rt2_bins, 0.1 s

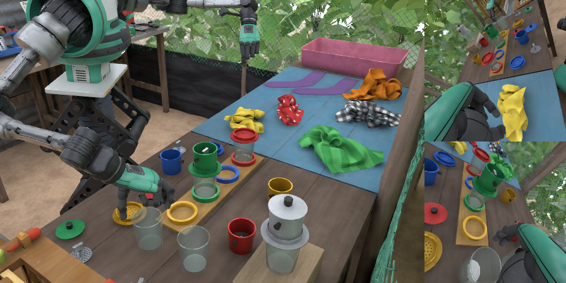R 275 -537 115, 0 0 -100, 88 48 0, 84, tips 15 -2 125, 24 97 125, 6 96 126, -10 40 66, -21 39 59. L 507 196 221, 0 0 -100, 0 100 0, 5, tips 15 -32 124, 15 -61 125, 6 -44 74, -10 -40 66, -21 -39 60. Base. Camera 470 -1146 649, -6 86 -51, 100 6 -1

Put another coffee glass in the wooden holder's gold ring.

0 128 128 125 127 128 128 33 128 128 128 128 128 128 128 128 128 128 128 128 128 128 128 128 128 128 128 128 128 241 128 128 128 128 128 128 128 128 128 128 128 128 128 128 128 128 128 128
